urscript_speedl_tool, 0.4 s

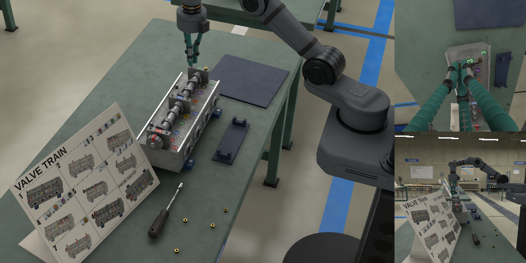R -13 1134 1675, 0 100 0, 97 0 22, 9. Base. Camera 1320, 0 66 75, 100 -1 0

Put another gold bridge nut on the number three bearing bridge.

speedl(in_tool([0.001, -0.001, 0.025, 0.00, 0.00, 0.16]), a=5)
rq_move(255)
set_base([0.000, 0.000, 0.000])
